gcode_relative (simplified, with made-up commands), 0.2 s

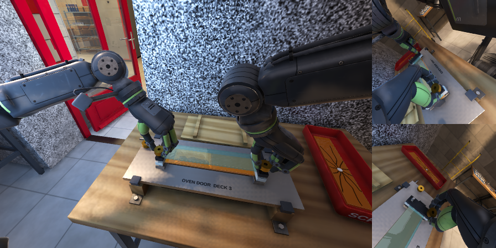R 373 -129 134, 0 1 -100, 12 -99 -1, 18, tips 12 30 124, 24 63 125, 6 63 124, -10 42 56, -22 42 51. L 375 141 133, 0 0 -100, 19 98 0, 18, tips 14 -31 123, 24 -65 126, 5 -62 124, -10 -42 56, -22 -41 51. Base. Camera 107 17 429, 79 15 -59, 18 -98 0

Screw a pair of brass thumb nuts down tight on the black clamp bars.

T1 G91 G1 X0.4 Y0.7 Z0.8 A0.1 B-0.1 C-12.1 S2.8
T1 M100 (thumb) 1.5 0.2 0.8
T2 G91 G1 X0.4 Y0.1 Z-0.1 A-0.3 B0.1 C-12.0 S3.2
